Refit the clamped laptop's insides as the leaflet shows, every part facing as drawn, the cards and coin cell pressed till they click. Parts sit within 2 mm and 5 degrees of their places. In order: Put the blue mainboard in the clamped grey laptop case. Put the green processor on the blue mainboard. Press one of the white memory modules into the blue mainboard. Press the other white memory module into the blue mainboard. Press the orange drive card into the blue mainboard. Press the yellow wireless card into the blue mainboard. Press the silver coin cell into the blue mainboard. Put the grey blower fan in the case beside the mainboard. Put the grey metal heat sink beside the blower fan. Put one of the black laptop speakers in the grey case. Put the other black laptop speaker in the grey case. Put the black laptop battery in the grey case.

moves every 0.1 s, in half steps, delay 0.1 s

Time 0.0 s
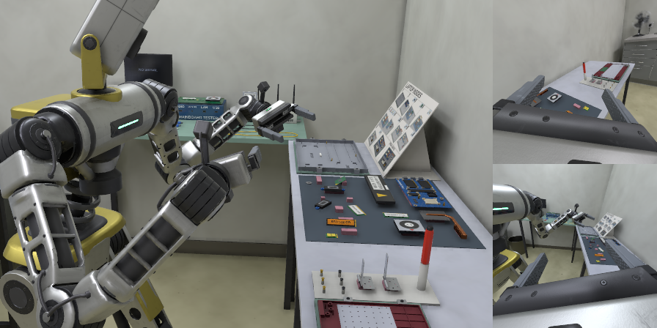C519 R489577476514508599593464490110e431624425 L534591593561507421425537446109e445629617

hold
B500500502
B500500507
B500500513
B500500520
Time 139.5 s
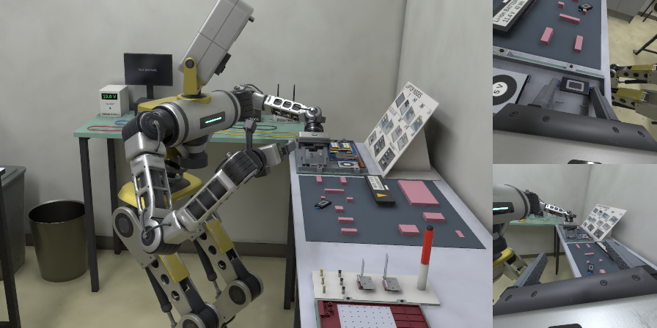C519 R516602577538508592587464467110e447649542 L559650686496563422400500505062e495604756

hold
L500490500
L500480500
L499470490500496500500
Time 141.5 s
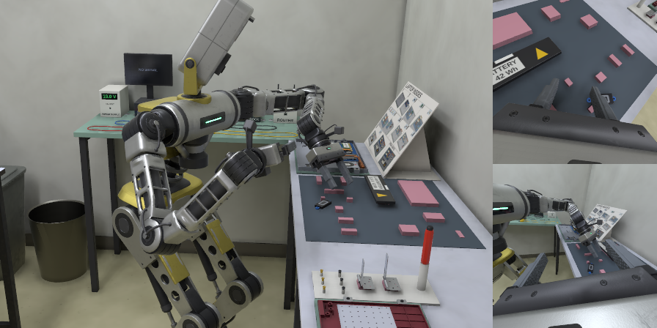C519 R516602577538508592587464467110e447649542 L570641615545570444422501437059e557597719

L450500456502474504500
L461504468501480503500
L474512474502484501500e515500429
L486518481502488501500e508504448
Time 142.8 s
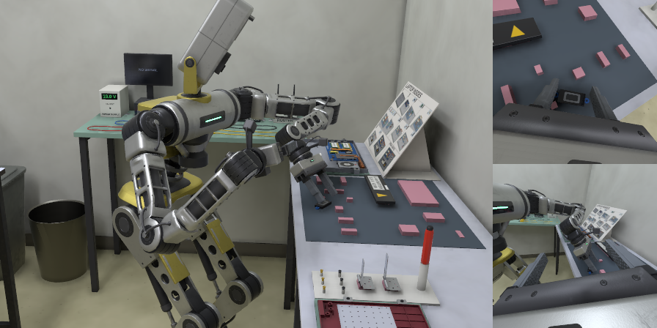C519 R516602577538508592587464467110e447649542 L560648604554572457437500422059e567601689

L500514500
L500512500
L500508500
hold
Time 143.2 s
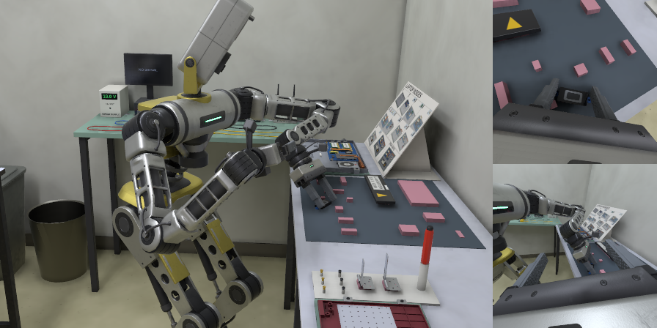C519 R516602577538508592587464467110e447649542 L560651604554572457437500422059e566603689

hold
L500500500500500500490
hold
hold
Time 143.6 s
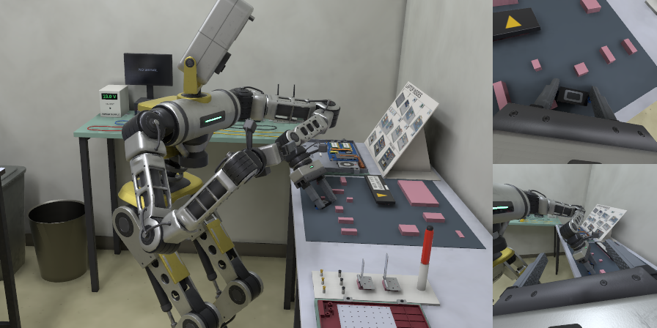C519 R516602577538508592587464467110e447649542 L560652604554572457437500422052e566603689

hold
L500500500500500500496
L500496500
L500492500
L500482500
L500474500
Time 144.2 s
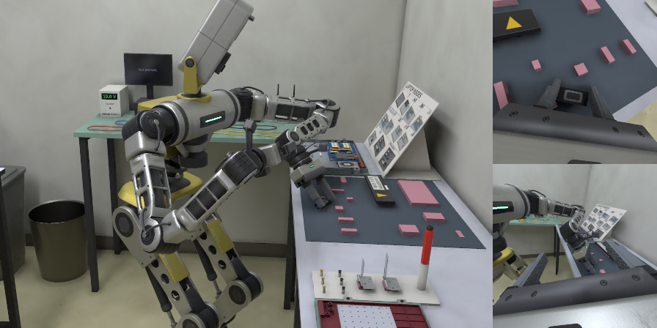C519 R516602577538508592587464467110e447649542 L560651604554572457437500422052e566603689

L500470500
L500474500
L500484500
hold
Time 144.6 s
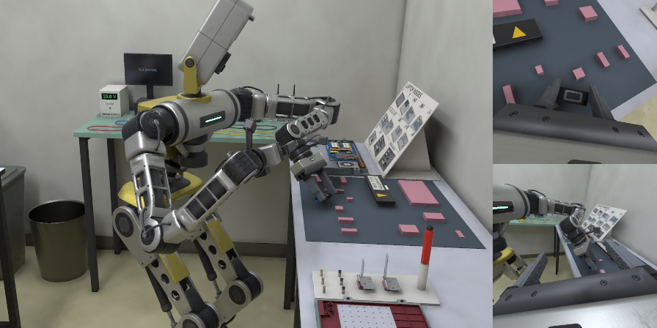C519 R516602577538508592587464467110e447649542 L559645604554572457437500422052e567601689

hold
hold
L502492516500494500500e500490507
L506486530500486500500e500486514
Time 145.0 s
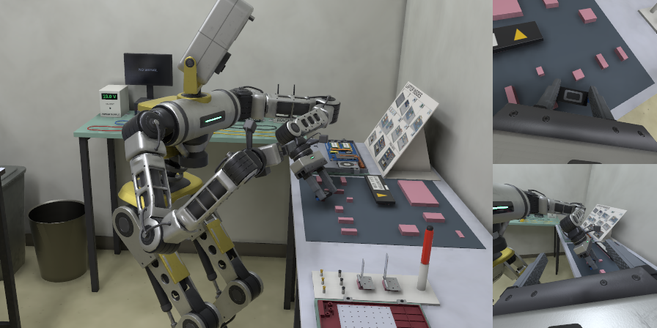C519 R516602577538508592587464467110e447649542 L560644604554572457438500422052e567600689

L517490544500474500500
L524496551500468500500
L532500554500464500500
L537500553500462500500
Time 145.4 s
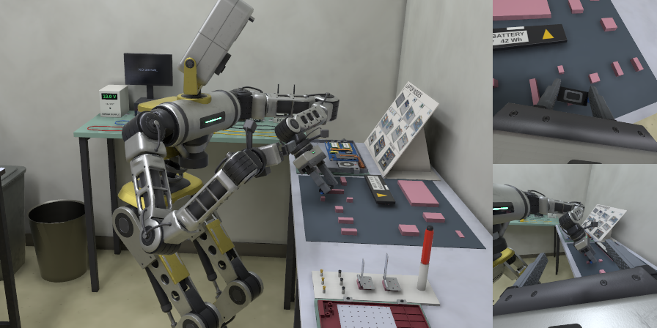C519 R516602577538508592587464467110e447649542 L563642612561572466451500413052e566599693

L543500554500462500500
L545500556500462500500
L541500565500462500500e492496531
L537500574500462500500e490490541
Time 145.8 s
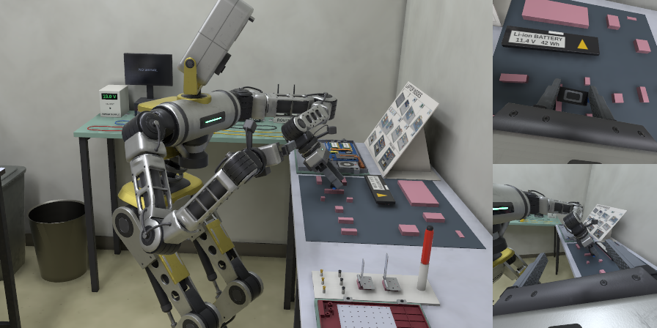C519 R516602577538508592587464467110e447649542 L573642626568572486481500402052e565600698

L536498583500462500500
L538498589500462500500
L537500598502462501500
L534500606502462501500
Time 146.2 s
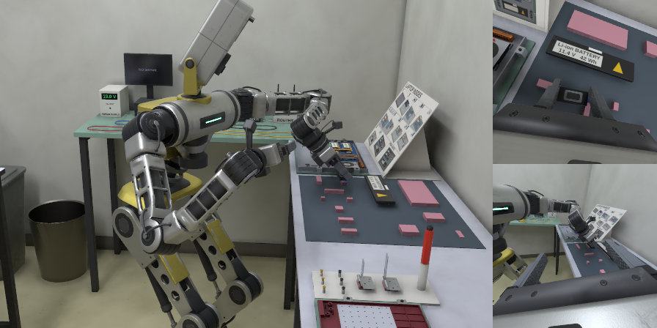C519 R516602577538508592587464467110e447649542 L581642644569572506509500400052e562598709

L532500609500464500500
L528500611500466500500
L520498613500468500500
L512498613500468500500
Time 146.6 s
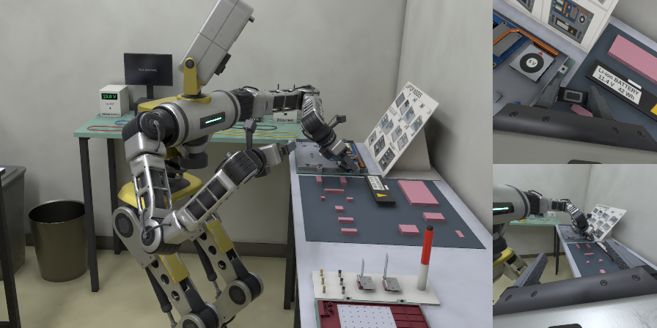C519 R516602577538508592587464467110e447649542 L587642668564573524535500406052e554598725

L507500614500468500500
L501500613502470501500
L492500614502470501500
L484500613501468498500
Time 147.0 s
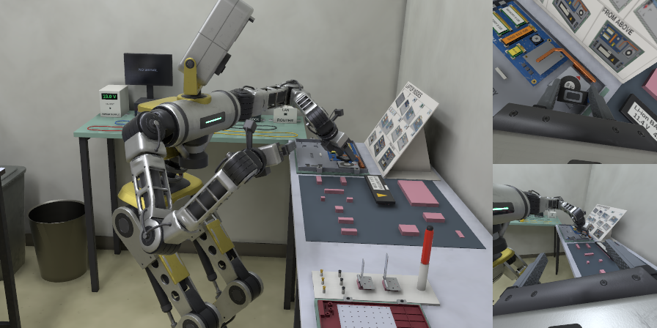C519 R516602577538508592587464467110e447649542 L588642689558573536553500415052e540596739

L477500612501468498500
L470498609500468500500e422496542
L461498608499466502500e422502533
L452500603500464500500
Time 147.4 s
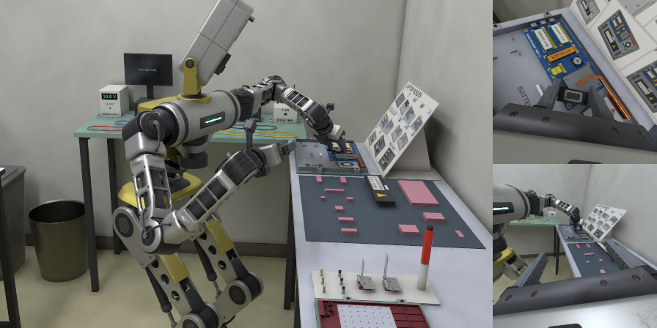C519 R516602577538508592587464467110e447649542 L584642714548573549571500430052e523594750

L446500598502464501500
L440500592502462501500
L436500584500462500500
L440500578500462500500
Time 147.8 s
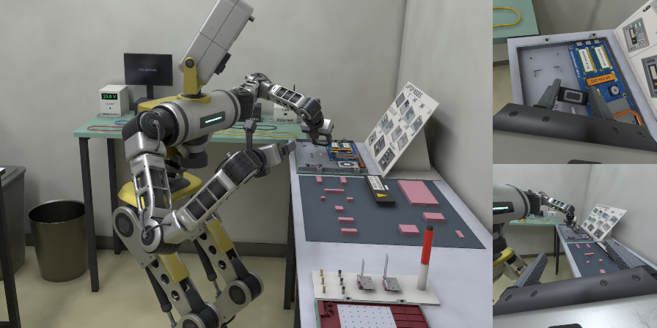C519 R516602577538508592587464467110e447649542 L571642737531573561589500455052e507593755

L457498577500464500500e458480502
L479498580500466500500
L493500574500468500500
L501504565500474500500
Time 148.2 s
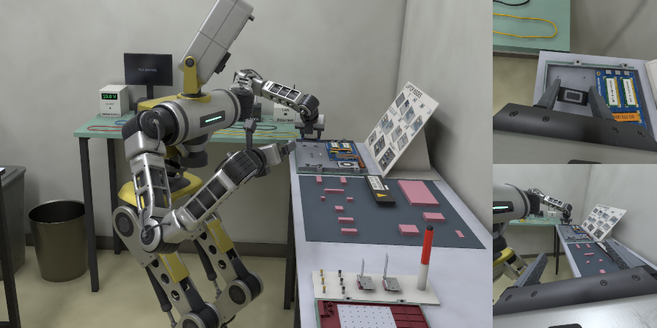C519 R516602577538508592587464467110e447648542 L563642752516573567597500477052e496589756

L502510552502480501500
L502518537502486501500
L501520520500492500500
L499518509
